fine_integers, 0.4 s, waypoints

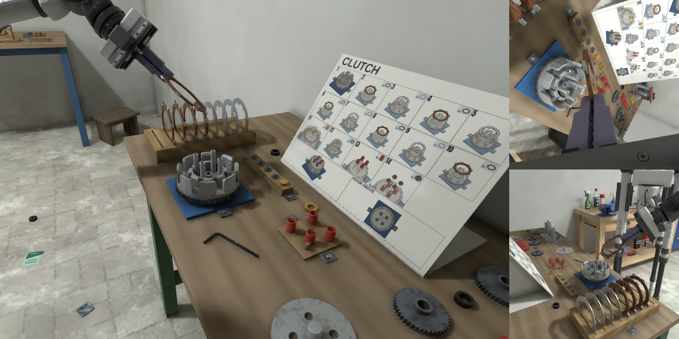R 635 -86 226, 4 -78 -62, 38 -57 73, 2. Base. Camera 71 -459 392, 83 25 -51, 31 -95 5
63451,-8623,22563,22026,4510,-1644,230,0,0,0

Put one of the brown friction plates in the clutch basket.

58375,-14435,13976,18360,944,85,0,-3,-1,0
